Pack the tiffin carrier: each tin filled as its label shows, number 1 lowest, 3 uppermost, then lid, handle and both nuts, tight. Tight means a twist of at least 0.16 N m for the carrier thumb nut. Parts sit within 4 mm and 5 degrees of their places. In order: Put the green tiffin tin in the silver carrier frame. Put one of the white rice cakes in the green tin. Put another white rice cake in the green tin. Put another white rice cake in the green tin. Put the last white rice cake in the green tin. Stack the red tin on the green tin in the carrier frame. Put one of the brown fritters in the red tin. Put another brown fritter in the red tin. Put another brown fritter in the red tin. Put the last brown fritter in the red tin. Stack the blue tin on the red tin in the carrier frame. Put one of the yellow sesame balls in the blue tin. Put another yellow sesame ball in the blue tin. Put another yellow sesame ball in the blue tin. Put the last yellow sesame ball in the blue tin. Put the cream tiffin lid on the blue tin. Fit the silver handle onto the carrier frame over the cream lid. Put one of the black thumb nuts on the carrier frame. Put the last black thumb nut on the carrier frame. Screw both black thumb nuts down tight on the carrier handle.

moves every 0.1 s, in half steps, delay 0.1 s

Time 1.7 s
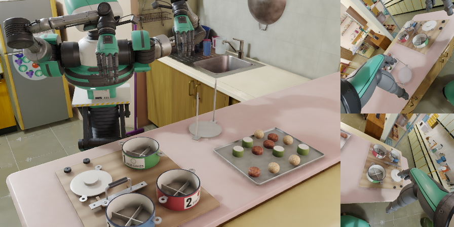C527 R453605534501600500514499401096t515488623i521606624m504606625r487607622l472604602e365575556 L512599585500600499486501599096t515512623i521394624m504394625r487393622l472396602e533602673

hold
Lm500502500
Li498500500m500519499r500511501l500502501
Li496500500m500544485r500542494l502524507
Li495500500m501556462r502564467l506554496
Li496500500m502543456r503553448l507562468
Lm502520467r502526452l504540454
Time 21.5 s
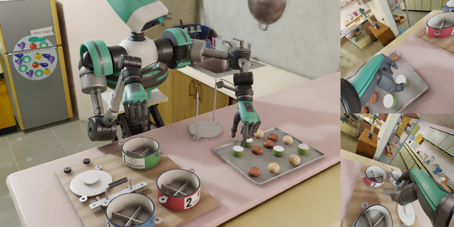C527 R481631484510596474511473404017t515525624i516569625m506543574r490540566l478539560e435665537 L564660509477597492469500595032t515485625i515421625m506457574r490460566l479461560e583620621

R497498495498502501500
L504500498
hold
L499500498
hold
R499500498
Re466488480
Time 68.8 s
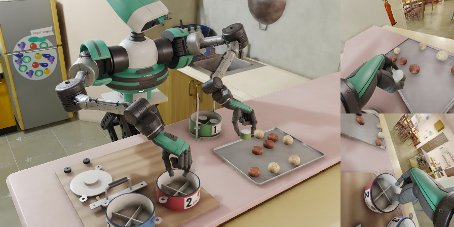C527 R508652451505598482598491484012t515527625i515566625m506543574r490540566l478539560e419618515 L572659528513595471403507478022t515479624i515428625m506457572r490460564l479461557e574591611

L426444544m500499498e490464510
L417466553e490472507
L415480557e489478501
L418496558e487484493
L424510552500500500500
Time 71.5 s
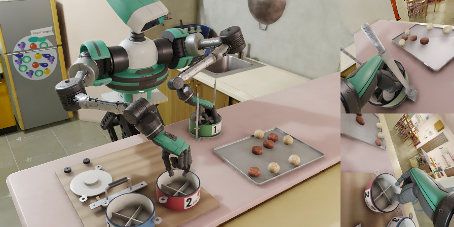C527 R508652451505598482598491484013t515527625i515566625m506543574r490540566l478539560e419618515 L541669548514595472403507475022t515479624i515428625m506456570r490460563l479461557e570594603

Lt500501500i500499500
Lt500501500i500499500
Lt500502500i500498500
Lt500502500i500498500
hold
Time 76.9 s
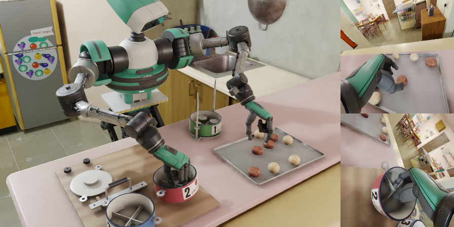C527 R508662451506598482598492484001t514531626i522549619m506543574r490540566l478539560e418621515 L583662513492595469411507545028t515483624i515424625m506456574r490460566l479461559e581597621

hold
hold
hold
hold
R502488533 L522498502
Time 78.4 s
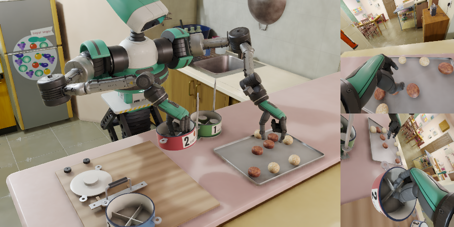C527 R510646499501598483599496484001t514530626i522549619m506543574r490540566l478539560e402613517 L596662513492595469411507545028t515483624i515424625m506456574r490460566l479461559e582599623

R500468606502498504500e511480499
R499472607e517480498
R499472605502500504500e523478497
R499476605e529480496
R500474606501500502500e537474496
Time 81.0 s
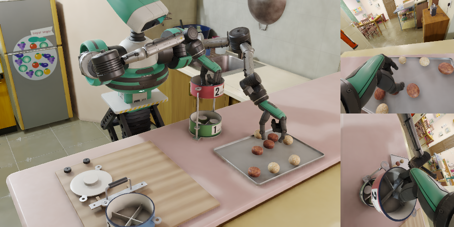C527 R542630557490599487599508485001t514530626i522549619m506543574r490540566l478539560e450595524 L596662513492595469411507545028t515483624i515424625m506456574r490460566l479461559e582599623

R500512500
R499512498
R500510500501500502500
R498508501
R499508503
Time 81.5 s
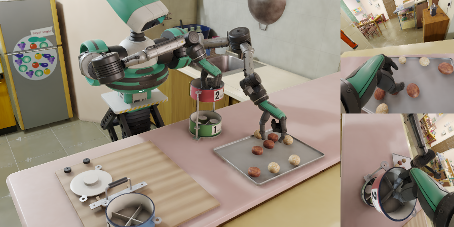C527 R542633557488599489598510486001t514530626i522549619m506543574r490540566l478539560e450597523 L596662513492595469411507545028t515483624i515424625m506456574r490460566l479461559e582599623

R500508500
hold
hold
hold
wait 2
R498524501
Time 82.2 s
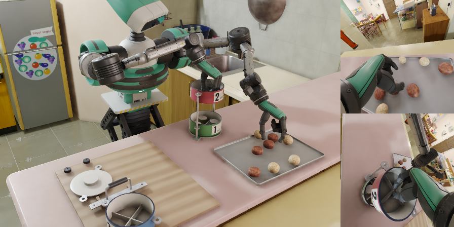C527 R542635556488599489598510486001t514530626i522549619m506543574r490540566l478539560e450598523 L596662513492595469411507545028t515483624i515424625m506456574r490460566l479461559e582599623

R499550503
R499562503
R500560500
R498560501
R498558501e498520496
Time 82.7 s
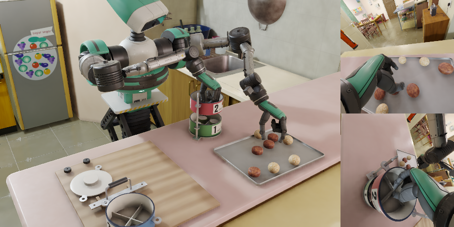C527 R542649557488599489598510486001t514530626i522549619m506543574r490540566l478539560e450604522 L596662513492595469411507545028t515483624i515424625m506456574r490460566l479461559e582599623

R498546501
R500532500
R500516500
hold
hold
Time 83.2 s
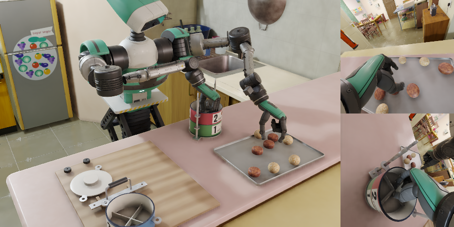C527 R542658557488599489598510486001t514530626i522549619m506543574r490540566l478539560e450608521 L596662513492595469411507545028t515483624i515424625m506456574r490460566l479461559e582599623

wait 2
Rt501504499i499496498 Lt500503500i500497500
Rt500501500i500499500
Rt500499500i500501500
Rt500498500i500502500
Rt500498499i500502500
Rt501497499i501504501
Rt501496499i500510504
Rt501497500i500508504
R498482501t500498500i498506503 L488500499
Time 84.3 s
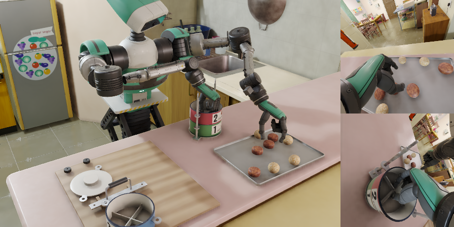C527 R542658557488599489598510486007t514526625i523554621m506543574r490540566l478539560e450608521 L596662513492595469411507545032t515485624i515421625m506456574r490460566l479461559e582599623

R498452501i497505502 L468500499500498500500
R487426505499504498500t500501500i496506502 L453498498
R465416512501508497500t501502499i496505501e494480501 L452498499500498500500e493488488
R444418510504514498500i497503501e461460491 L459498499500498500500
R427428499504518498500t500502499i497501500e441450488 L470500500500498500500
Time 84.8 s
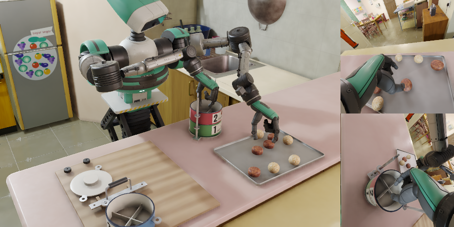C527 R538645558489599489598509483014t515525625i518565625m506543574r490540566l478539560e448604521 L588662513492595469411507544032t515485624i515421625m506456574r490460566l479461559e581598621

R417442476503522496500t500501500 L481498499
R414466453503524496500 L491500500
R416480432504524498500i499501500
R416486425504524498500
R418488424503522496500e394510498
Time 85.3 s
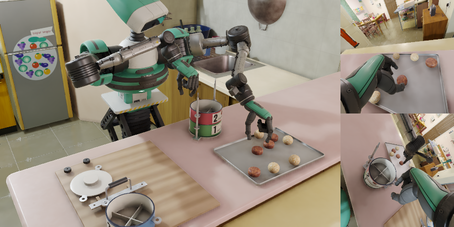C527 R515631548492599494592506462012t515527624i515566625m506543574r490540566l478539560e421599516 L583662513493595469410507543032t515485624i515421625m506456574r490460566l479461559e580597620

R420488423503522496500e392510506
R423490421503522496500
R425492420503522496500
R428496416501522497500
R431494414501522497500
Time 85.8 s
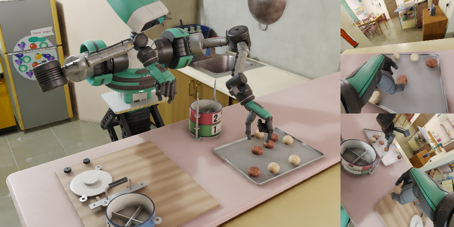C527 R496629529495600498584503446013t515527624i515566625m506543574r490540566l478539560e399603519 L583662513493595469410507543032t515485624i515421625m506456574r490460566l479461559e580597620

R431494414501520497500
R433496413503520496500
R439498419501520497500
R446498429501518497500e457504525
R457498446501514497500
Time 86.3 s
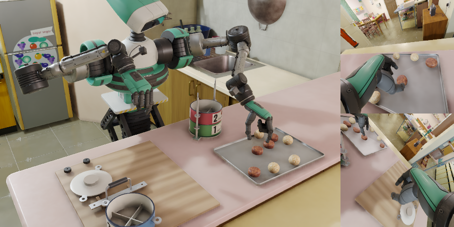C527 R478628506498600500572501431013t515527624i515566625m506543574r490540566l478539560e380608527 L583662513493595469410507543032t515485624i515421625m506456574r490460566l479461559e580597620

R471498463499508498500
R485498481497504499500
hold
R500500500
hold
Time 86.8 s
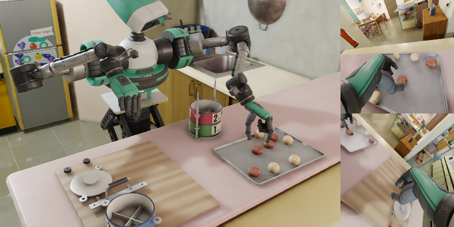C527 R471628497500600500567500426013t515527624i515566625m506543574r490540566l478539560e375608530 L583662513493595469410507543032t515485624i515421625m506456574r490460566l479461559e580597620

hold
hold
L500518500
L501536502
L501544502
L500540500
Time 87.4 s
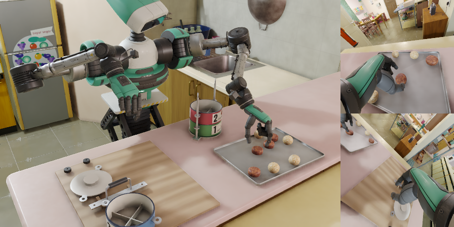C527 R471628497500600500567500426013t515527624i515566625m506543574r490540566l478539560e375608530 L583667513493595469410507543032t515485624i515421625m506456574r490460566l479461559e581599620

L500532500
L498522501
L498512501
hold
hold
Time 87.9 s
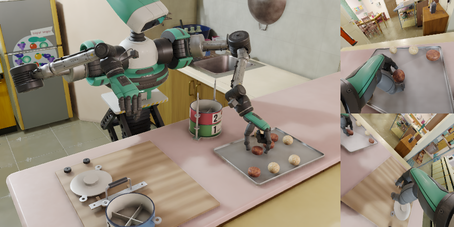C527 R471628497500600500567500426013t515527624i515566625m506543574r490540566l478539560e375608530 L583674513493595469410507543032t515485624i515421625m506456574r490460566l479461559e581603618

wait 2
Lt500494500i500505500
hold
Li500505500
Lt500496500i500505500
Li500505500
Lt501500500i500501500
Lt501499500i501502500m500500498r500500499l500500499
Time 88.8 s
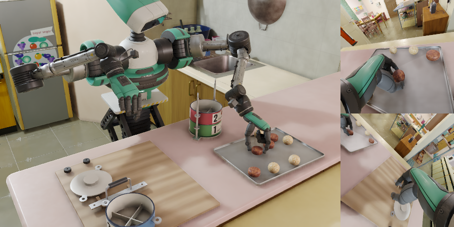C527 R471628497500600500567500426013t515527624i515566625m506543574r490540566l478539560e375608530 L583673513493595469410507543024t515480624i515427625m507456574r490460566l479461559e581603618

Lt501497500i501503500m500500497r500500498l500500498
L496484505500498500500t500496500r500500497e497486499
L490456510500494500500m500500498l501500498
L472436524500486500500i500503499
L448438544500476500500
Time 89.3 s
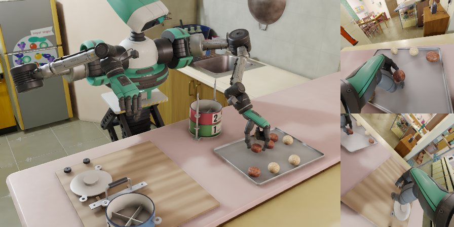C527 R471628497500600500567500426013t515527624i515566625m506543574r490540566l478539560e375608530 L582667514494595469409507540023t515479624i515427626m507456571r490460563l479461557e581598620

L431440557500470500500e492464506
L427442562502468499500e489462501
L427442562502466499500e486462496
L426442560500466500500e480460488
L426444560500466500500e477462483
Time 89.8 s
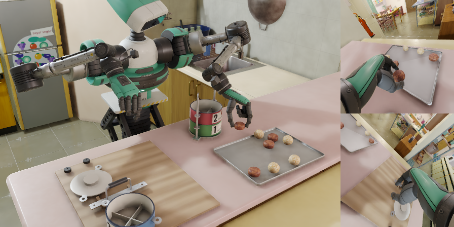C527 R471628497500600500567500426013t515527624i515566625m506543574r490540566l478539560e375608530 L564652530503595468401507513022t515479624i515428625m507456571r490460563l479461557e578588621

L426444560502466499500e474464477
L427454559503466501500e471468472
L430476556503468501500e463460470
L440494546500474500500e458454473
L456508533500480500500e461460478
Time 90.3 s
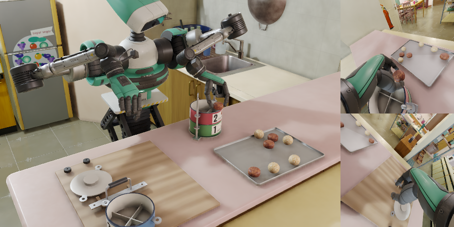C527 R471628497500600500567500426013t515527624i515566625m506543574r490540566l478539560e375608530 L547641544511595470401507486022t515479624i515428625m507456571r490460563l479461557e572581616

L474512519503488501500e471474484
L490508507503494501500
hold
hold
hold
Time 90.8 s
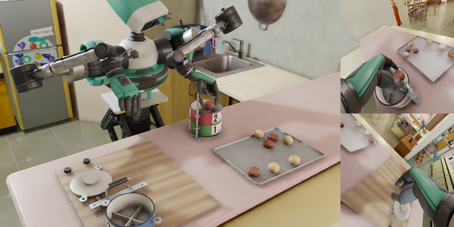C527 R471628497500600500567500426013t515527624i515566625m506543574r490540566l478539560e375608530 L541643549514595472403507475022t515479624i515428625m507456571r490460563l479461557e566575613

hold
L500522500
L502546499
L504556498
L503552496
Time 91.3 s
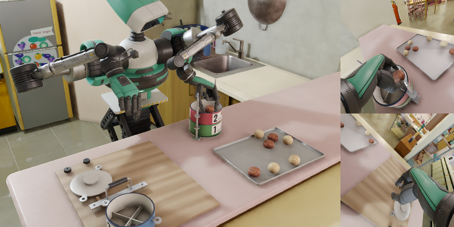C527 R471628497500600500567500426013t515527624i515566625m506543574r490540566l478539560e375608530 L541649548514595472403507475022t515479624i515428625m507456571r490460563l479461557e566577611

L499542498
L498530501
L501516502
L501504502
hold
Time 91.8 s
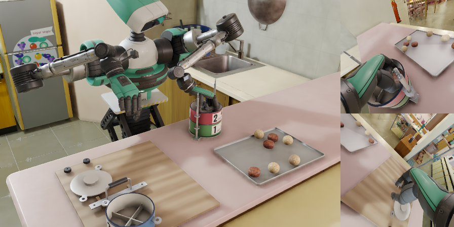C527 R471628497500600500567500426013t515527624i515566625m506543574r490540566l478539560e375608530 L541658548514595472403507475022t515479624i515428625m507456571r490460563l479461557e567581607

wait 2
Lt500499500i500501500
L500500500t500501500i500500501
Li500499500
Lt500502500i500498500
Lt500503500i500498499
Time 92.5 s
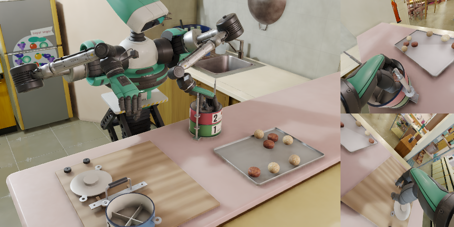C527 R471628497500600500567500426013t515527624i515566625m506543574r490540566l478539560e375608530 L541658548514595472403507475023t515480624i515427626m507456571r490460563l479461557e567581607

hold
Li500499500
hold
L498482501t499502500e498486508
L498452501e496474518
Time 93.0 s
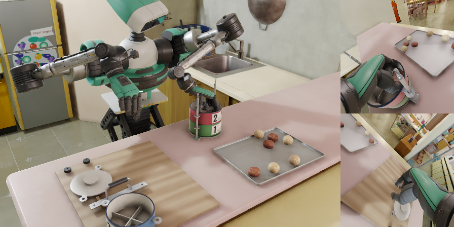C527 R471628497500600500567500426013t515527624i515566625m506543574r490540566l478539560e375608530 L541658548514595472403507475026t516481624i515425625m507456571r490460563l479461557e567581607

L508430498503504501500m500500501r500500501l500500501e503472530
L523422492511508503500i500499500m500500502r500500502l500500502e507474539
L542440482519512506500m500500503
L564478470526516506500r500500502l500500502
L578508460530518505500
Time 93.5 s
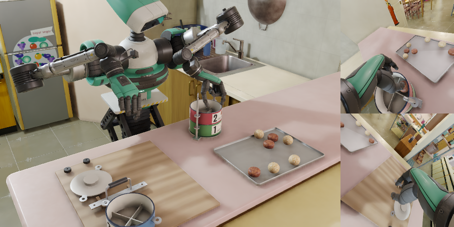C527 R471628497500600500567500426013t515527624i515566625m506543574r490540566l478539560e375608530 L548641546510598480402506483028t515483624i515424625m507456573r491460565l479461559e568576615

L584524457531518504500
L584528457531518504500
L582530458529518503500e498520476
L580534459529520503500
L578534460530520500500
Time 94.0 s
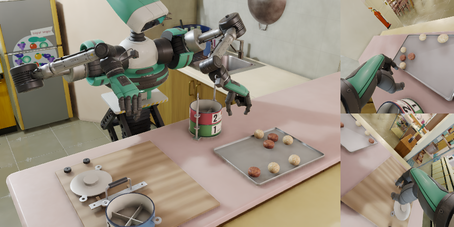C527 R471628497500600500567500426013t515527624i515566625m506543574r490540566l478539560e375608530 L572649534504599511400504504028t515483624i515424625m507456574r491460566l479461559e570583610

L578538460531520499500
L578540458529520498500
L570540460529518498500
L562538464526516497500
L548532472520514496500
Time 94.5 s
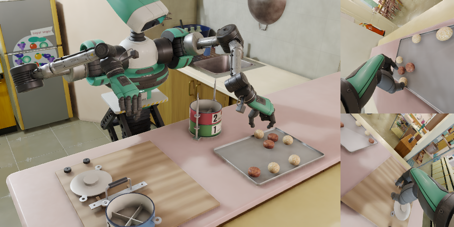C527 R471628497500600500567500426013t515527624i515566625m506543574r490540566l478539560e375608530 L592659525508593536402500522028t515483624i515424625m507456574r491460566l479461559e564594597

L534522479514512497500e477526469
L518512488508508498500e482512480
L506506494
hold
hold
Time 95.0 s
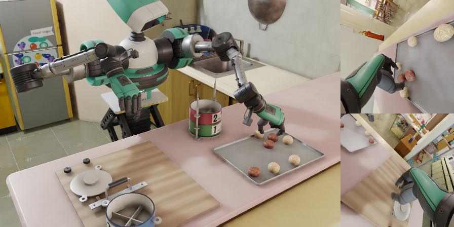C527 R471628497500600500567500426013t515527624i515566625m506543574r490540566l478539560e375608530 L597662522512590543404500527028t515483624i515424625m507456574r491460566l479461559e561598592

hold
hold
L500518500t500503500i500497500
L500536500e508532498
L500546500
L500542500
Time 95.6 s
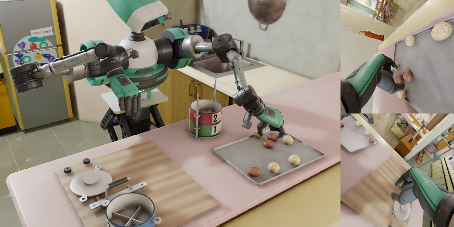C527 R471628497500600500567500426013t515527624i515566625m506543574r490540566l478539560e375608530 L597667522512590542404500527031t515485624i515422625m507456574r491460566l479461559e562603592

L497534499
L498522501
L500512500
hold
hold
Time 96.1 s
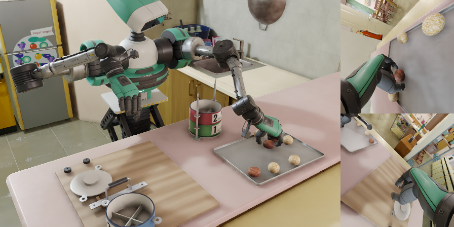C527 R471628497500600500567500426013t515527624i515566625m506543574r490540566l478539560e375608530 L597674522512590542404500527032t515485624i515421625m507456574r491460566l479461559e561606591

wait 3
Lt500496500i500503500
Lt500494500i500505500
hold
Lt500495500i500505500
Lt500496500i500505500
Lt501500500i500501500
L498494501t500498499i500502499m500500499r500500499l500500499
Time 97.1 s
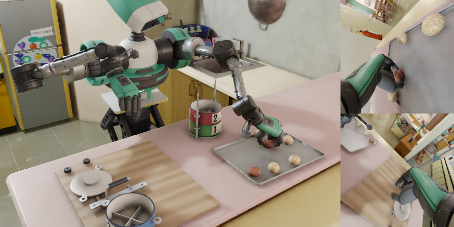C527 R471628497500600500567500426013t515527624i515566625m506543574r490540566l478539560e375608530 L597674522512590542404500527024t515480625i515427625m507456574r491460566l479461559e561606591

L494470506500498500500m500500498r499500498l500500498
L485444510500494500500t500496500i500504500m500500497
L465430523500490500500t500496500r500499498l500500498e507452517
L446428536500484500500e507446521
R498498501 L435430544500480500500e506450524
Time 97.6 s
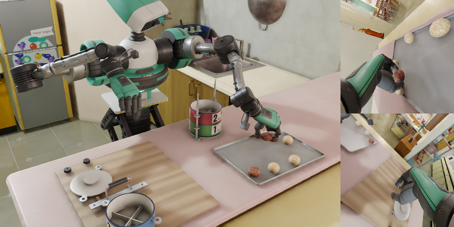C527 R471628497500600500567500426013t515527624i515566625m506543574r490540566l478539560e375608530 L591662525510590542402500522023t515479625i515427626m507456571r490459563l478461557e563597595

L427436546500480500500e504456520
L426440549502480499500e501460520
L424444550503480501500e493452520
L422452553501480502500e483440518
L419462557501480502500e479440520
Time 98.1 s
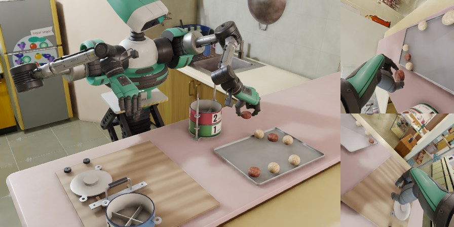C527 R471628497500600500567500426013t515527624i515566625m506543574r490540566l478539560e375608530 L574647537503590543400501506022t515479625i515428626m507456571r490459563l478461557e564587600

L418474562502480499500e476444519
L417486565503480501500e473448517
L418494567501478502500e474452519
L422504567501480502500e483468516
L431508562501482502500e492482511
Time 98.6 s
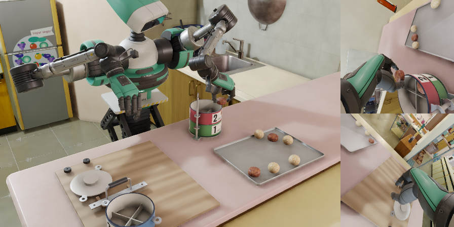C527 R471628497500600500567500426013t515527624i515566625m506543574r490540566l478539560e375608530 L552641553495590543401501488022t515479625i515428626m507456571r490459563l478461557e558571606

L442506552501484502500
L458504536501488502500
L472502524503492501500
L486500512t499496499i501504499m500500499
hold
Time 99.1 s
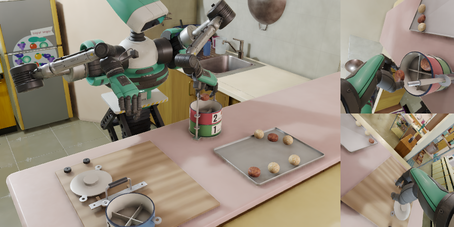C527 R471628497500600500567500426013t515527624i515566625m506543574r490540566l478539560e375608530 L538643566490590542403500476022t515479625i515428626m507456571r490459563l478461557e556568608

hold
L500500500
hold
hold
L498524496
L494546494
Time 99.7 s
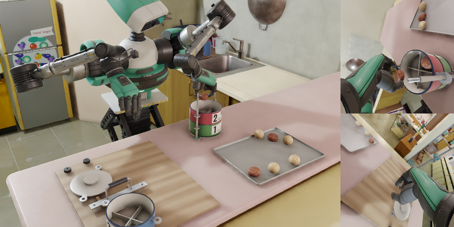C527 R471628497500600500567500426013t515527624i515566625m506543574r490540566l478539560e375608530 L537643566490590543403500475021t514478624i516429625m507456570r490459563l478461557e556569607

L495556496
L499552498
L501544502t501497500i500503500
L501530502
L499516503
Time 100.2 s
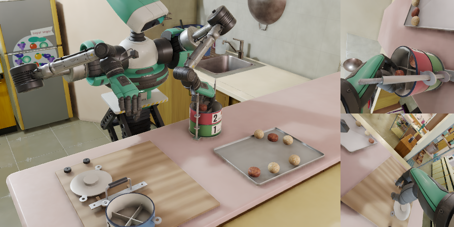C527 R471628497500600500567500426013t515527624i515566625m506543574r490540566l478539560e375608530 L536656565489590543403500475020t514478624i515429625m507456570r490459563l478461557e557574602

hold
hold
hold
hold
hold
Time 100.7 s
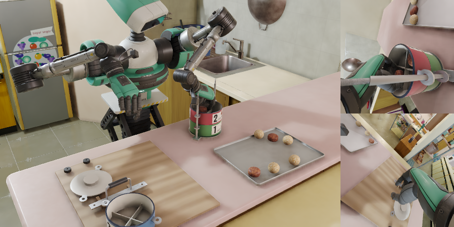C527 R471628497500600500567500426013t515527624i515566625m506543574r490540566l478539560e375608530 L536658565489590543403500475020t513477624i515428626m507456570r490459563l478461557e557575602

Lt503498500
hold
hold
hold
hold
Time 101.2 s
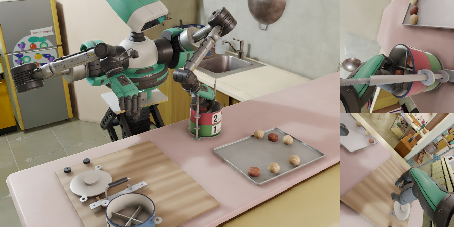C527 R471628497500600500567500426013t515527624i515566625m506543574r490540566l478539560e375608530 L536658566489590543403500475020t513477624i515428626m507456570r490459563l478461557e557575602

Lt502499500i500502500
Lt499500500i500500501
Lt500501500i500499500
Lt500502500i500498500
Lt501503500i500497499
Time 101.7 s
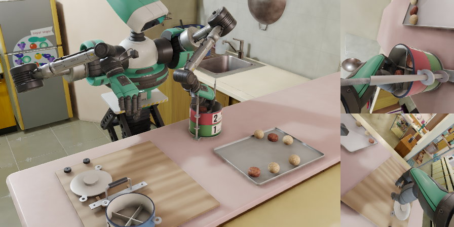C527 R471628497500600500567500426013t515527624i515566625m506543574r490540566l478539560e375608530 L536658565489590543403500475020t513477624i515427626m507456570r490459563l478461557e557575602

Lt501504500i500496500
Lt501506500i500496500
Li500496500
Lt502507501i501496500
Li501496500
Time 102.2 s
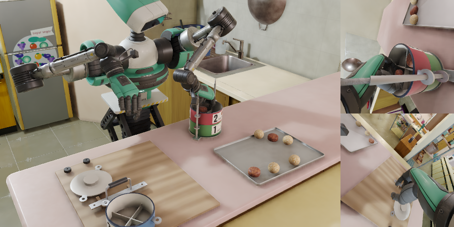C527 R471628497500600500567500426013t515527624i515566625m506543574r490540566l478539560e375608530 L536658566489590543403500475023t512478624i515425625m507456570r490459563l478461557e557575602

L501482497t502507501
L501452497i500495500e493476517
L512436493500506500500t501503500i499499500
L531440486500520500500t500498500i499502500m500500502r500500502l500500501
L549458478500530500500t501497500i500503500m500500503l500500502
